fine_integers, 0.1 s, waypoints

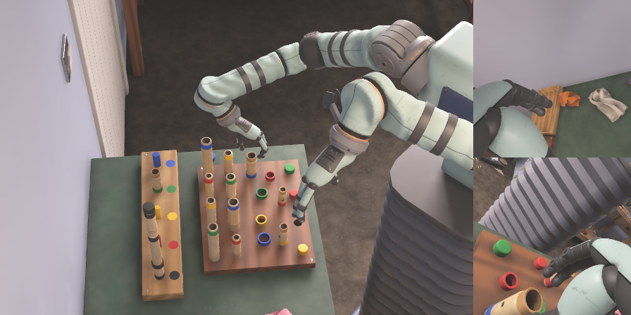R 194 -514 107, 1 7 -100, -30 95 6, 42, tips 13 12 105, 20 67 106, 5 66 105. L 503 -78 597, 0 0 -100, -100 0 0, 81, tips 13 10 103, 18 -89 104, 3 -90 105. Base. Camera 1174 381 1668, -46 -45 -77, -69 73 -1
19423,-51351,10657,-4767,30779,1072,4177,1306,1218,10473,1965,6678,10595,515,6632,10547,50282,-7828,59692,-22225,22185,-7,8060,1272,1031,10332,1783,-8905,10426,344,-8954,10524,0,0,0

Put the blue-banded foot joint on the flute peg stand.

19462,-51337,10221,-838,31067,907,4181,1298,1166,10473,1951,6636,10591,513,6597,10542,50315,-7862,59631,-22218,22210,19,8060,1272,1031,10332,1783,-8904,10426,343,-8954,10524,-18,25,1
